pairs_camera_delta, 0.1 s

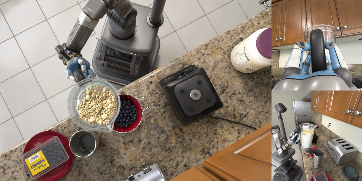R -159 -31 789, 41 48 -77, -18 87 45, 0, tips 0 -8 118, 7 0 117, 0 5 117, -4 0 117. Camera 1149, 2 -11 -99

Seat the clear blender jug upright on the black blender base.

position x=+1 y=-1 z=-6 rotation rx=-2.5 ry=+1.2 rz=-0.2 thumb thumb_x=+0 thumb_y=+22 thumb_z=-18 index index_x=-31 index_y=+0 index_z=-29 middle middle_x=+0 middle_y=-29 middle_z=-29 ring ring_x=+27 ring_y=+0 ring_z=-28
